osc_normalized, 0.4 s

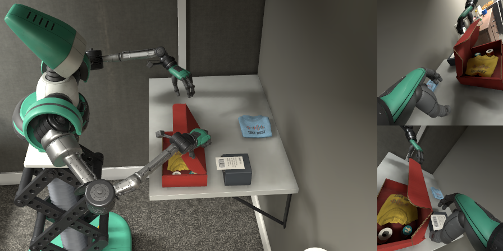R 546 -117 204, 18 28 -94, 53 78 33, 66, tips 15 6 124, 24 87 125, 6 88 125, -10 40 66, -21 40 59. L 528 309 175, 19 -31 -93, -64 68 -36, 66, tips 15 -7 125, 24 -87 126, 6 -88 126, -10 -40 66, -21 -39 60. Base. Camera 376 -1496 1381, 8 79 -61, 100 -10 0

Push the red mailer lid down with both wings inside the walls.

[0.000, 0.000, 0.000, 0.000, 0.000, 0.000, -0.37, 0.000, 0.000, 0.000, 0.000, 0.000, 0.000, 0.000, 0.000, 0.000, 0.000, 0.000, 0.000, 0.000, 0.000, 0.000, 0.161, -0.582, 0.103, 0.030, -0.033, -0.248, -0.37, 0.000, 0.000, 0.000, 0.000, 0.000, 0.000, 0.000, 0.000, 0.000, 0.000, 0.000, 0.000, 0.000, 0.000, 0.000, 0.000, 0.000, 0.000]
